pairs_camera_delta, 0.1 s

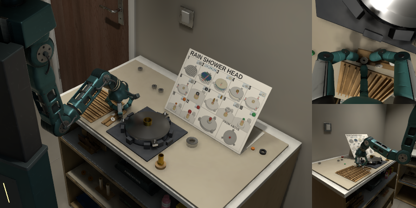R -160 32 1832, 3 74 67, -82 41 -40, 29, tips 0 -23 137, 20 11 137, -20 11 136. Base. Camera 1171, 3 -79 -61

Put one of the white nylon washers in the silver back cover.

position x=+0 y=+0 z=+0 grip=-2 thumb thumb_x=+0 thumb_y=+3 thumb_z=+0 index index_x=-2 index_y=-1 index_z=+0 middle middle_x=+2 middle_y=-1 middle_z=+1 | base forward=+0 left=+0 turn_left=+0.0
